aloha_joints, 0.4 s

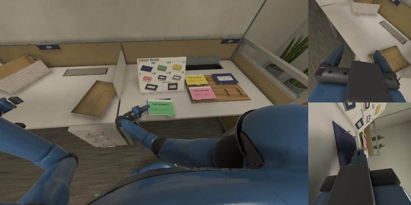R joints -39 25 62 -81 -106 11, 555 -104 820, 38 -92 -13, -3 -15 99, 5. L joints 34 34 133 0 -109 0, 517 515 1117, 70 48 -53, 57 -82 0, 94. Torso joints 553. Base. Head -17 52. Camera 102 -20 1471, 58 -17 -79, -29 -96 0
[0.597, 0.587, 2.326, -0.006, -1.902, 0.000, 1.00, -0.679, 0.439, 1.074, -1.418, -1.851, 0.185, 0.06, 0.553, 0.000, 0.000, 0.000, -0.289, 0.915]

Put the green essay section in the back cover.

[0.597, 0.587, 2.325, -0.005, -1.901, 0.000, 1.00, -0.679, 0.445, 1.032, -1.411, -1.843, 0.220, 0.00, 0.553, 0.000, 0.000, 0.000, -0.289, 0.915]
